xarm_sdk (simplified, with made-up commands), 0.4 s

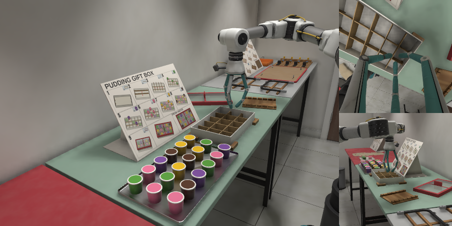R 489 -173 87, 0 1 -100, -5 -100 -1, 21, tips 0 -17 200, 15 9 199, -15 8 200. Base. Camera 157 882 482, 50 -78 -37, -85 -52 -4
arm.set_servo_cartesian([489.0, -173.3, 86.9, -179.5, -0.2, -3.0])
arm.set_gripper_position(104)
arm.move_thumb(0.0, -17.2, 199.8)
arm.move_index(14.7, 8.7, 199.3)
arm.move_middle(-14.9, 8.4, 199.5)
base.move(0.0, 0.0, 0.0)

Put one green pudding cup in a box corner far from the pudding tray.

arm.set_servo_cartesian([488.9, -173.5, 96.9, -179.8, 0.0, -3.0])
arm.set_gripper_position(103)
arm.move_thumb(0.0, -17.8, 199.7)
arm.move_index(14.3, 8.4, 199.3)
arm.move_middle(-15.0, 8.3, 199.5)
